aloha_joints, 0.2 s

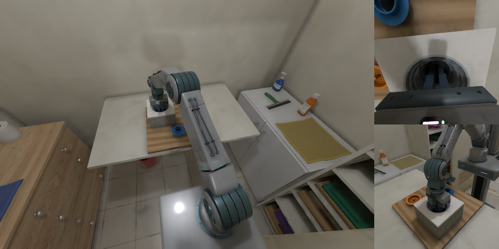R joints -10 54 8 68 -8 59 19, 688 159 83, 0 0 -100, 0 100 0, 10. Torso joints 560. Camera -1 133 718, 64 -14 -76, -22 -98 0
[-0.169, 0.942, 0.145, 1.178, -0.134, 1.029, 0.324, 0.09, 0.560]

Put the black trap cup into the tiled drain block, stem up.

[-0.168, 0.941, 0.145, 1.182, -0.134, 1.025, 0.323, 0.40, 0.560]
